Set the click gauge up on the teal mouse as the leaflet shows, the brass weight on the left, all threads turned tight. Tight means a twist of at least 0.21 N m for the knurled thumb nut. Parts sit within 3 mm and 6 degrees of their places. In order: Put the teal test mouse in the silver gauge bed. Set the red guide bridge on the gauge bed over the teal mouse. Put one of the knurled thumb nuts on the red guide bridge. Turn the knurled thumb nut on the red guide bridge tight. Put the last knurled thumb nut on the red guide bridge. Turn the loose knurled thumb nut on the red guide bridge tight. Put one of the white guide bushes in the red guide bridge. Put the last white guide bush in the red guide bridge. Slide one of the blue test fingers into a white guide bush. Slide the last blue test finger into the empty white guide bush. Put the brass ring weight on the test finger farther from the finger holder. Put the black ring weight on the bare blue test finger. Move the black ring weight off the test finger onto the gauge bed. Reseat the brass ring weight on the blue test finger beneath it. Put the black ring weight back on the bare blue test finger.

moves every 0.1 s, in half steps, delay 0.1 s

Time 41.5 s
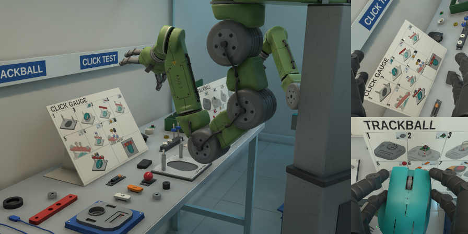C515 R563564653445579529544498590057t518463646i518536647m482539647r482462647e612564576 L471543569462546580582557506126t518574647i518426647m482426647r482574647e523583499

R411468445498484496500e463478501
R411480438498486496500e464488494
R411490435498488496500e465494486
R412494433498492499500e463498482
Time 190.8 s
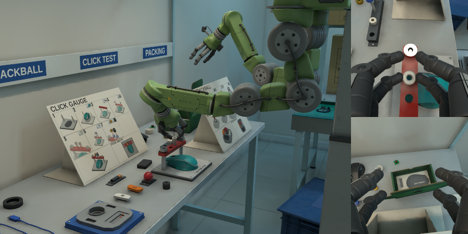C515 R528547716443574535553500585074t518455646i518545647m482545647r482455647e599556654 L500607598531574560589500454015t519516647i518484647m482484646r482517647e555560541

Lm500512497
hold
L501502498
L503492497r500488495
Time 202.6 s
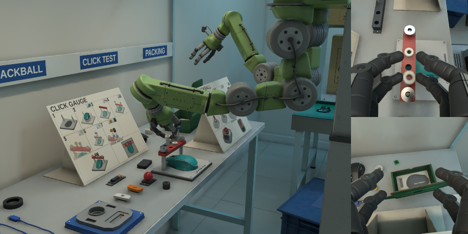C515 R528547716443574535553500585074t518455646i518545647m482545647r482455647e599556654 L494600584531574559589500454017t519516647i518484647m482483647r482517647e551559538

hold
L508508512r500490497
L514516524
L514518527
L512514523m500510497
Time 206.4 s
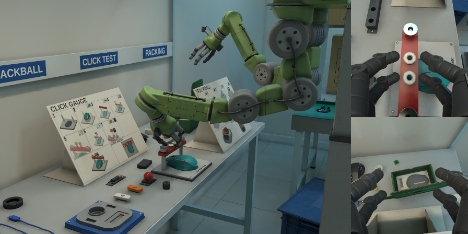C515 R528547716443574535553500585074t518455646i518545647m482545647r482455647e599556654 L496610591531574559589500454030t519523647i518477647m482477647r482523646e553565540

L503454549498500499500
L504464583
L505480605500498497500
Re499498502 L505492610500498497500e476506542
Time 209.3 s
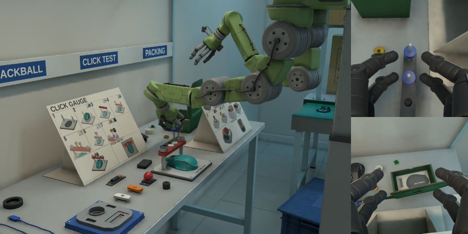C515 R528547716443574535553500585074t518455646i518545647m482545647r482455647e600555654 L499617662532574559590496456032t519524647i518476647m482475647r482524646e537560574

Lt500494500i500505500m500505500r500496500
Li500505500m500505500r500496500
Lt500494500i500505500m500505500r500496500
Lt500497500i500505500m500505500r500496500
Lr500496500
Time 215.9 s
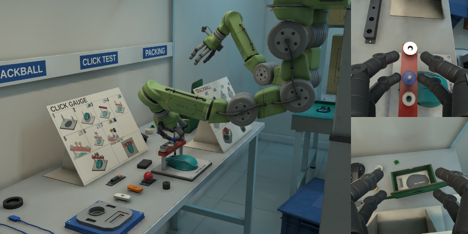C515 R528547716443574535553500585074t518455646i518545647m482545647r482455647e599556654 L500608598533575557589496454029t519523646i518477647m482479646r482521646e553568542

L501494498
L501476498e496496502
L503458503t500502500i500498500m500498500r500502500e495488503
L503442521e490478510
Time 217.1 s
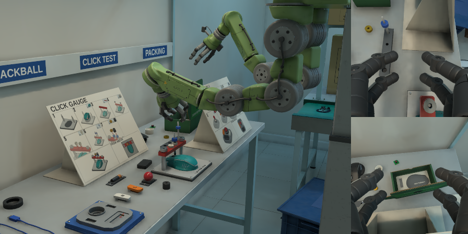C515 R528547716443574535553500585074t518455646i518545647m482545647r482455647e599555654 L502597630534575557589494455033t519525646i518475647m482476646r482525647e546564556

L507508604503498500500
L507508604
L507510604
L505516598
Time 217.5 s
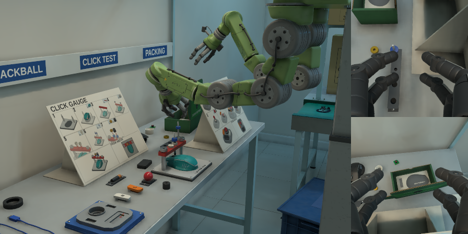C515 R528547716443574535553500585074t518455646i518545647m482545647r482455647e600555653 L504599656534575557589494455033t519525646i518475647m482476646r482525647e540559572

Re499498502 L505526585502496501500e484486557
L504536552
L503540518
L500526500
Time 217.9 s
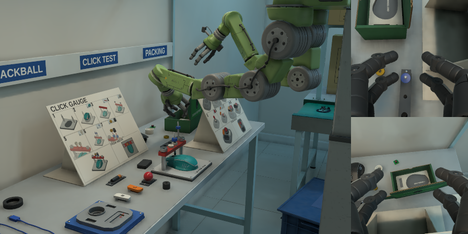C515 R528547717443574535553500585074t518455646i518545647m482545647r482455647e600555653 L505604671534575557589494456033t519525646i518475647m482476646r482525647e538557580

L501510496
hold
hold
L500512497502500501500
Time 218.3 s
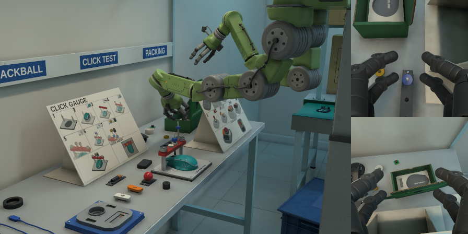C515 R528547716443574535553500585074t518455646i518545647m482545647r482455647e600555653 L505608672533575558590494456033t519525646i518475647m482476646r482525647e538558580

L499526494
L499534494502500501500
L501534496
L501530496502500501500
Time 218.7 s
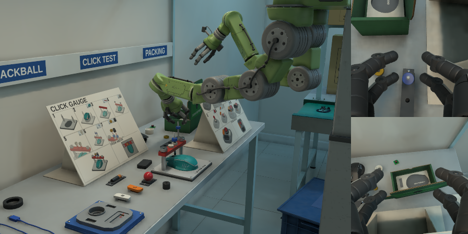C515 R528547716443574535553500585074t518455646i518545647m482545647r482455647e600555653 L504614672533574558590495456033t519525646i518475647m482476646r482525647e538560580

L501520496
L501508496
L503500497
hold
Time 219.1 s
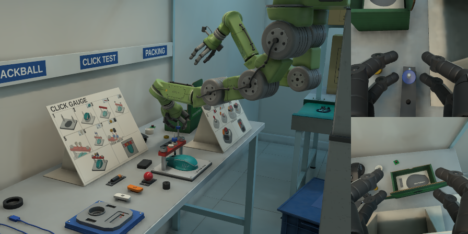C515 R528547716443574535553500585074t518455646i518545647m482545647r482455647e600555653 L504617671532574559590496456033t519525646i518475647m482476646r482525647e538561579

Lt500498500i500503500m500502500r500497500
Lt500495500i500505500m500504500r500495500
Li500505500
Lt500495500i500506500m500504500r500495500
Lt500495500i500505500m500504500r500495500
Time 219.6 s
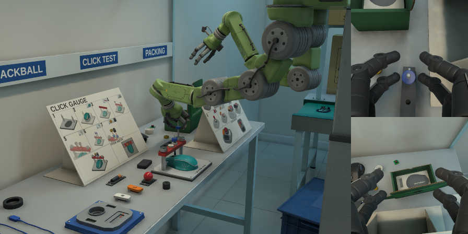C515 R528547716443574535553500585074t518455646i518545647m482545647r482455647e600555653 L504617672532574559590496456025t519521646i518479647m482478646r482521647e538561579

Lm500504500
Lt500498500i500504499r500497499
Lt500496498i500508497m500507498r500492497
Lt499500500i500500499m500503500r500499500
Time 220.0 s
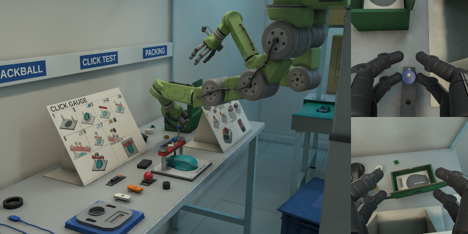C515 R528547716443574535553500585074t518455646i518545647m482545647r482455647e600555653 L504617672532574559590496456016t519516646i518484647m482482647r482517647e538561579

Lt500501500i500498500r500499500
Lt500502501m500503500
Li500498501m500504500r500498500
hold
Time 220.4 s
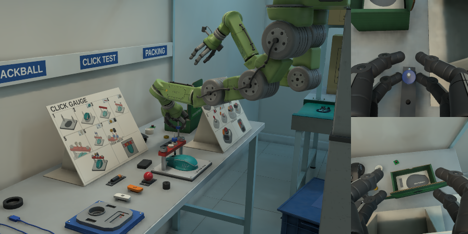C515 R528547716443574535553500585074t518455646i518545647m482545647r482455647e600555653 L504617672532574559590496456015t519516646i518485646m482482647r482517647e538561579

Lm500504499
Lr500497499
L501500496r500496499
hold
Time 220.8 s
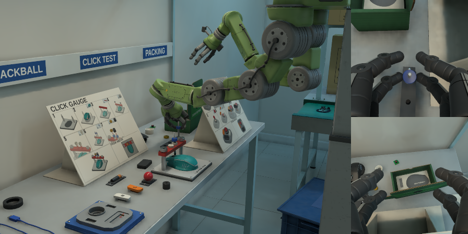C515 R528547716443574535553500585074t518455646i518545647m482545647r482455647e600555653 L504617672532574559590496456016t519516646i518484646m482483647r482518647e538561579

Lm500504498
Lr500495498
hold
hold
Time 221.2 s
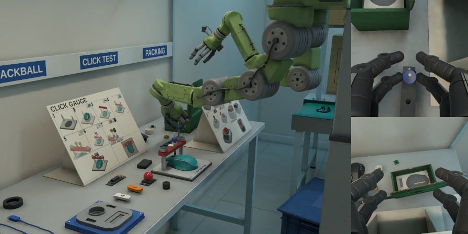C515 R528547716443574535553500585074t518455646i518545647m482545647r482455647e600555653 L504617671532574559590496456016t519516646i518484646m482483647r482518647e538561579

L500474497r500495499
L498450493m500505499
L496432473
L493428445
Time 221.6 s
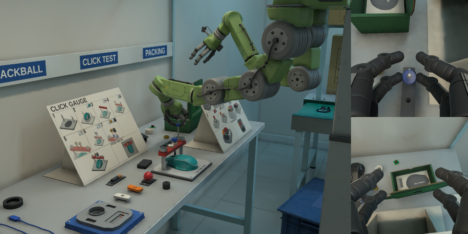C515 R528547716443574535553500585074t518455646i518545647m482545647r482455647e600555653 L504613671532574559590496456016t519516646i518484646m482483647r482517647e538560579

L490442417m500506498r500494498
L487462399
L486472390500502500500e513518440
L488474389502504501500e510516444
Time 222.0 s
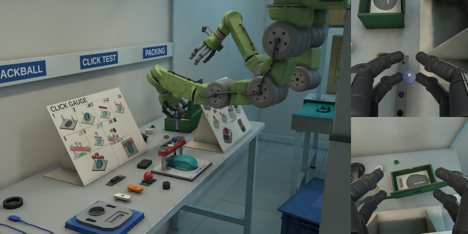C515 R528547716443574535553500585074t518455646i518545647m482545647r482455647e600555653 L502601655531574559590497457016t519516646i518484646m482483647r482517647e541562569

L488476389m500506498
L486474390r500493498
L486474390m500507498
L488474389500502500500
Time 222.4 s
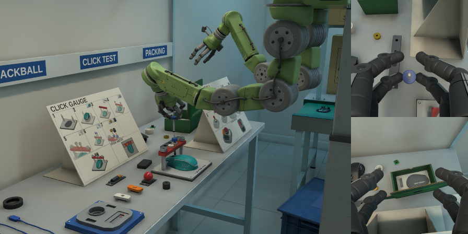C515 R528547716443574535553500585074t518455646i518545647m482545647r482455647e600555653 L498594629531574560590498456016t519516646i518484646m482483647r482517647e545564554

L488474389
L486474388r500493497
L485474389500502500500
L486476390
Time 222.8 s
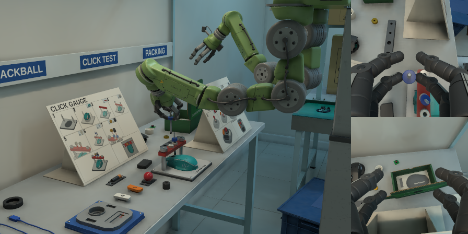C515 R528547716443574535553500585074t518455646i518545647m482545647r482455647e600555653 L495590609531574560589499455016t519516646i518484646m482483647r482517647e547561546

L488478392500504500500m500508497
L490486399e494470469
L493510432r500492498e495492481
L497530469e496510492
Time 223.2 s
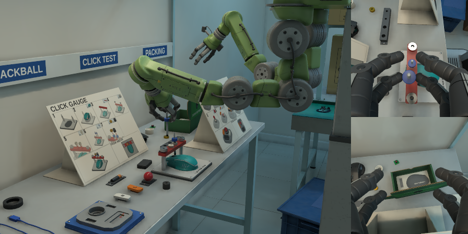C515 R528547716443574535553500585074t518455646i518545647m482545647r482455647e600555653 L492585586531574560589499454016t519516646i518484646m482483647r482517646e548554539

L500526490e497512497
Le497506500
Lm500508497
hold
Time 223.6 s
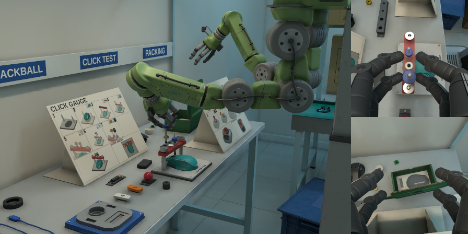C515 R528547716443574535553500585074t518455646i518545647m482545647r482455647e600555654 L492590582532574560589499454016t519516646i518484646m482483647r482517647e548556538

Lr500491497
hold
hold
L507502511501500498500
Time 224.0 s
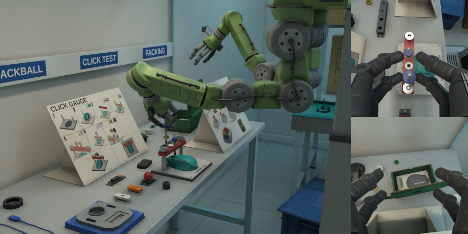C515 R528547716443574535553500585074t518455646i518545647m482545647r482455647e600555653 L492590582532574559589499454016t519516646i518484646m482483647r482517647e548556538

L516506528m500509497
L519510536503500500500
L520512535503500500500r500490496
L515512523
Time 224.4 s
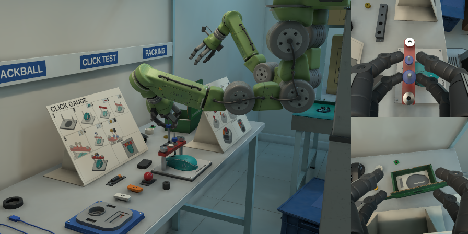C515 R528547716443574535553500585074t518455646i518545647m482545647r482455647e600555653 L495592588533573560589499454016t519516646i518484646m482484647r482517647e549558539

L506512508501500498500
L503516500
L501520498
L501528498
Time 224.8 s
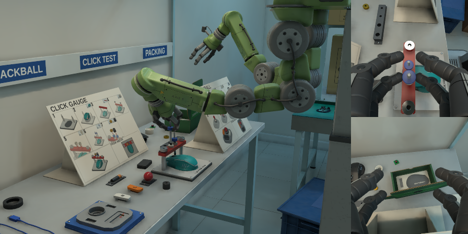C515 R528547716443574535553500585074t518455646i518545647m482545647r482455647e600555653 L496596590533572561589498454016t519516646i518484646m482483647r482516646e550562540

L503536500
L504544498m500510497r500490497
L503542497
L501532498
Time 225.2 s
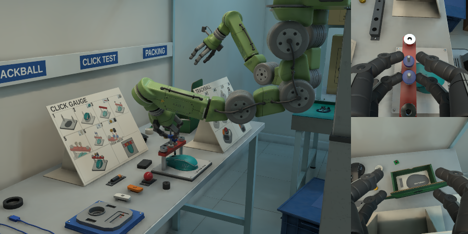C515 R528547716443574535553500585074t518455646i518545647m482545647r482455647e600555653 L496604590533572561588498453016t519516646i518484646m482483647r482516647e551566540

L501518498
L501508498
hold
hold
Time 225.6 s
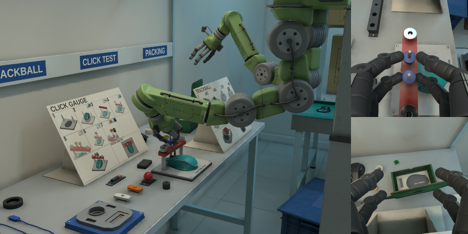C515 R528547716443574535553500585074t518455646i518545647m482545647r482455647e600555653 L496607590533572561589498454016t519516646i518484646m482483647r482516647e551568539

Lm500511496
hold
Lr500489496
L502500501
hold
L503498500
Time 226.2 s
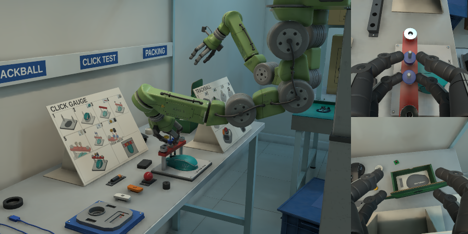C515 R528547716443574535553500585074t518455646i518545647m482545647r482455647e600555653 L496608591533572561589498454016t519516646i518484646m482483647r482516647e551568540

hold
hold
Lt500504500i500495500m500507496r500494496
Lt500507500i500493500m500503497r500498497
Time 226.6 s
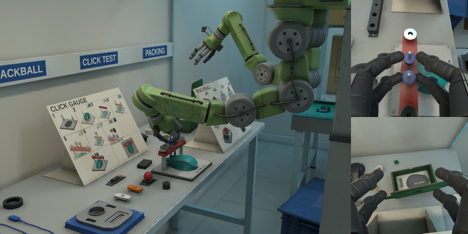C515 R528547716443574535553500585074t518455646i518545647m482545647r482455647e600555653 L496607591533572561589498454016t519516646i518484646m482483647r482516647e551568540

Lm500502497r500499497
Lm500501498r500499498
Lm500500499r500500499
Lm500499500r500501500
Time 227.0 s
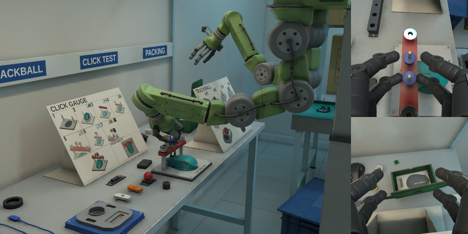C515 R528547716443574535553500585074t518455646i518545647m482545647r482455647e600555653 L496607591533572561589498454029t519523646i518478646m482483645r482518644e551568540

Lm500498500r500502501
Lm500497500r500502501
Lm500496501r500503501
Lm500496502r500503501
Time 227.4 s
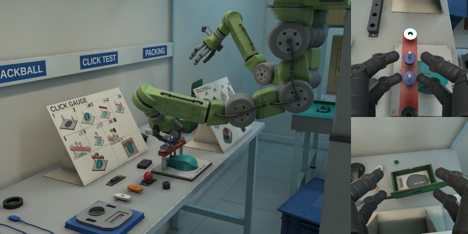C515 R528547716443574535553500585074t518455646i518545647m482545647r482455647e600555653 L496607591533572561589498454030t519523646i518477646m482480645r482520645e551568540

Lr500503501
Lt500501501i500499501m500498502r500503502
Lt500510503i500490503m500490503r500511503
Lt500526505i500472505m500473505r500528505
Lt500543501i500458501m500461501r500541501
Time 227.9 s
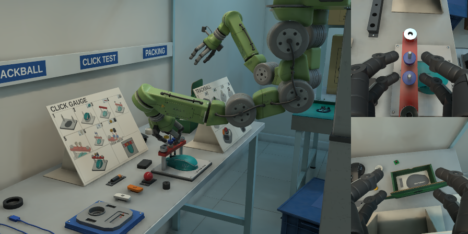C515 R528547716443574535553500585074t518455646i518545647m482545647r482455647e600555653 L496607591533572561589498454040t519529649i518472648m482472648r482528648e551568540

Lt500538498i500459497m500460497r500539498
Li500473495m500472495r500527495
Lt500512496
Lt500506498r500506498
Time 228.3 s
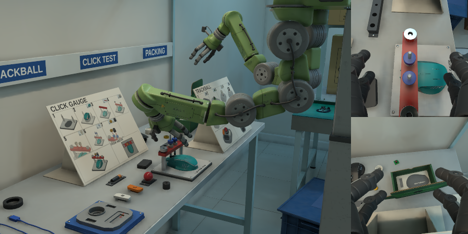C515 R528547716443574535553500585074t518455646i518545647m482545647r482455647e600555653 L496607591533572561589498454123t519569648i518431648m482432648r482568648e551568540

hold
Lt500501500
L501494498t500499500
L501482498
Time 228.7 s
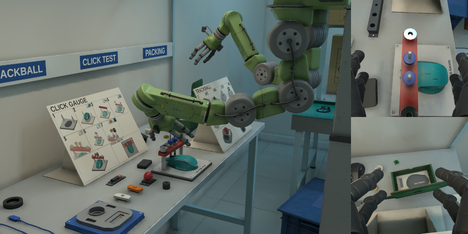C515 R528547716443574535553500585074t518455646i518545647m482545647r482455647e600555653 L496607591533572561589498454126t519575647i518427647m482426647r482574646e551568540

L503466500500498500500t500495500i500504500m500504500r500496500
L502448501t500490500i500509500m500510500r500490500
L501446511500496500500t500488500i500512500m500512500r500488500
L500462531500492500500t500490500i500511500m500511500r500488500
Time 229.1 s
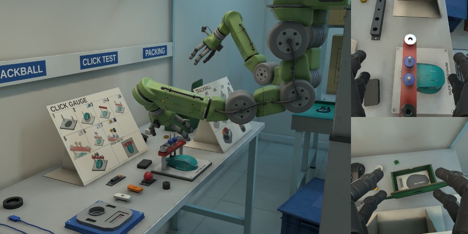C515 R528547716443574535553500585074t518455646i518545647m482545647r482455647e600555653 L496601591532572561589498454123t519570647i518431647m482431647r482569647e551565540

L498484553500490500500t500493500i500511500m500511500r500488500
L495502566500488500500t500494500i500511500m500511500r500488500
L495512569500488500500t500495500i500511500m500511500r500488500
L497516570500488503500t500494499i500511499m500511499r500488498
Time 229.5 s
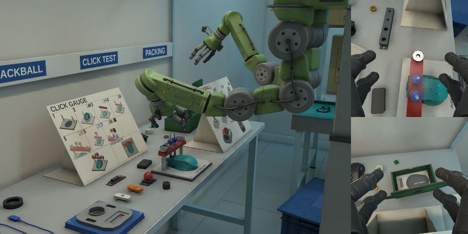C515 R528547716443574535553500585074t518455646i518545647m482545647r482455647e600555653 L495596601528572563592498461097t519558647i518445647m482445647r482554647e551565542

L498518571500486503500t500493500i500511495m500511495r500488493
L497516573502484501500t500492500i500512490m500512490r500488488
L496516571502484501500t500491499i500513485m500513485r500488486
L496518571500484503500t500491495i500511488m500511488r500489490
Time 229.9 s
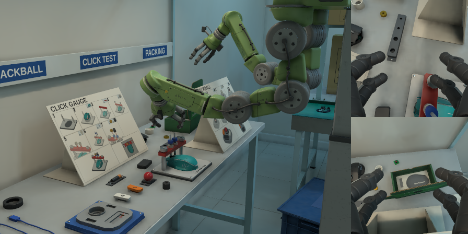C515 R528547716443574535553500585074t518455646i518545647m482545647r482455647e600555653 L494600617522573565595498470074t519550647i518460642m482460642r482538640e551568547

L497518570500484503500t500491492i500510493m500510493r500491495
L497516570502484501500t500491489i500503498m500503498r500497499
L497518570500484500500t500488488i500504499m500504499r500497499
L496518571499484502500t500490492r500498500
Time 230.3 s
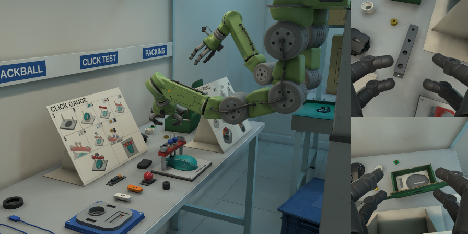C515 R528547716443574535553500585074t518455646i518545647m482545647r482455647e600555653 L493604635513573567598498482048t519536637i518472631m482472631r482527631e550570554

L496516571500482503500t500492496m500502500
L497516570500482503500t500503504i500505499m500505499r500495499
L497518570500484503500t500507504i500500501m500500501r500499500
L497518570502484501500t500501498i500500501r500501500
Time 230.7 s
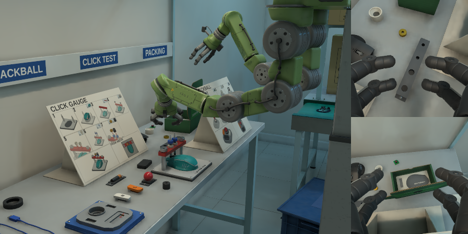C515 R528547716443574535553500585074t518455646i518545647m482545647r482455647e600555653 L491609650505574567600499494038t519530634i518475630m482476630r482524630e549570562

L494518570500484500500t500497496m500499500
L494516570499484502500r500501500
L496516571500486503500t500498499
L497518570502486501500t500496500
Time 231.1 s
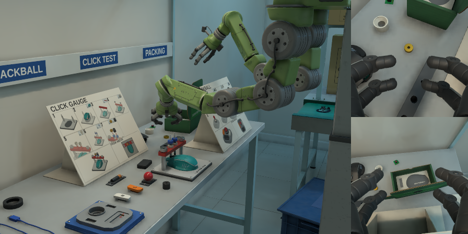C515 R528547716443574535553500585074t518455646i518545647m482545647r482455647e600555653 L490612666497574567600499505038t519529631i518475631m482475630r482525630e546567571

L495518569500486500500t500497500
L495518569499488502500
L496520564500488503500
L498528547502490501500
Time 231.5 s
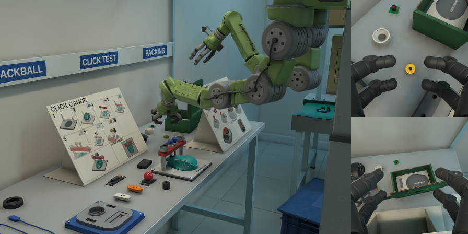C515 R528547716443574535553500585074t518455646i518545647m482545647r482455647e600555653 L489616680492574566599499513035t519526631i518475631m482475630r482525630e544563580

L498534527500492500500
L500536510
L502530501
L501516496
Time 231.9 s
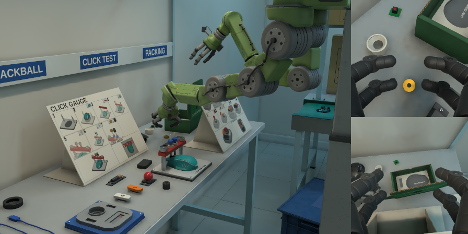C515 R528547717443574535553500585074t518455646i518545647m482545647r482455647e600555653 L488623688488575566598499518035t519526631i518475631m482475630r482525630e542560587

hold
hold
hold
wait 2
L501496496
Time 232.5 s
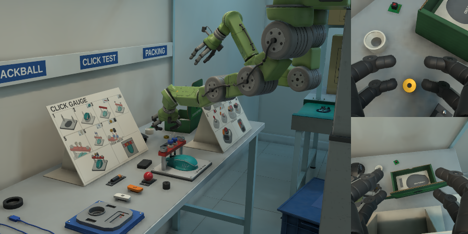C515 R528547716443574535553500585074t518455646i518545647m482545647r482455647e600555653 L488626688488574566598500518035t519526631i518475631m482475630r482525630e542560587

hold
hold
L504512495
L504526495502500501500
